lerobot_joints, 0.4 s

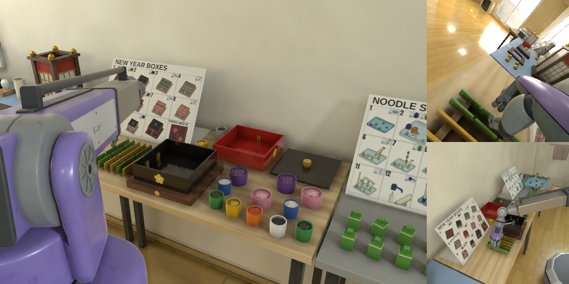R joints -30 78 298 37 -64 -76, 685 496 61, 0 0 -100, -6 100 0, 13, tips 15 33 122, 21 61 123, 4 62 123, -13 62 119, -27 64 108. Torso joints 691. Base. Camera -119 -336 619, 79 42 -45, 47 -88 0
{"j1.pos": -30.4, "j2.pos": 77.5, "j3.pos": 298.2, "j4.pos": 36.6, "j5.pos": -63.9, "j6.pos": -75.8, "grip.pos": 14, "thumb_x.pos": 14.8, "thumb_y.pos": 33.4, "thumb_z.pos": 122.0, "index_x.pos": 21.2, "index_y.pos": 61.4, "index_z.pos": 122.6, "middle_x.pos": 4.0, "middle_y.pos": 61.5, "middle_z.pos": 122.8, "ring_x.pos": -12.5, "ring_y.pos": 62.1, "ring_z.pos": 119.3, "little_x.pos": -27.4, "little_y.pos": 63.8, "little_z.pos": 108.1, "t1.pos": 690.6, "forward.pos": 0.0, "left.pos": 0.0, "turn_left.pos": 0.0}

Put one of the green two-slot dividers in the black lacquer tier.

{"j1.pos": -30.4, "j2.pos": 76.3, "j3.pos": 303.0, "j4.pos": 36.9, "j5.pos": -62.9, "j6.pos": -76.6, "grip.pos": 14, "thumb_x.pos": 14.9, "thumb_y.pos": 33.4, "thumb_z.pos": 122.3, "index_x.pos": 21.2, "index_y.pos": 61.3, "index_z.pos": 122.7, "middle_x.pos": 4.0, "middle_y.pos": 61.4, "middle_z.pos": 123.0, "ring_x.pos": -12.5, "ring_y.pos": 62.6, "ring_z.pos": 119.1, "little_x.pos": -27.4, "little_y.pos": 64.6, "little_z.pos": 108.1, "t1.pos": 690.6, "forward.pos": 0.0, "left.pos": 0.0, "turn_left.pos": 0.0}
